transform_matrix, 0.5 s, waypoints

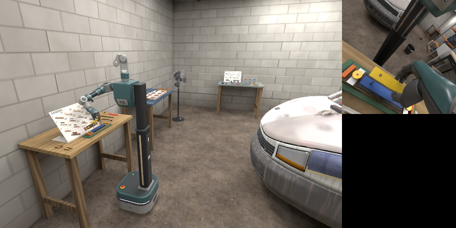R 357 91 117, -5 -1 -100, -100 0 5, 26, tips 15 27 124, 23 67 125, 6 67 125, -10 42 56, -22 42 51. Base. Camera -854 1472 768, 29 -90 -33, -95 -30 0
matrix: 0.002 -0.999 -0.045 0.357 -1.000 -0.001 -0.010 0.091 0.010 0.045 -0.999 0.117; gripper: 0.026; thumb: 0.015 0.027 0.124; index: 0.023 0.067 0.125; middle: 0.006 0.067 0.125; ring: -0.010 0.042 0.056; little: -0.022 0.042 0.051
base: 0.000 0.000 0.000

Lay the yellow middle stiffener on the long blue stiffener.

matrix: 0.001 -0.999 -0.044 0.357 -1.000 0.000 -0.010 0.091 0.010 0.044 -0.999 0.110; gripper: 0.011; thumb: 0.016 0.037 0.121; index: 0.023 0.062 0.124; middle: 0.006 0.062 0.123; ring: -0.010 0.042 0.057
base: 0.000 -0.001 0.000
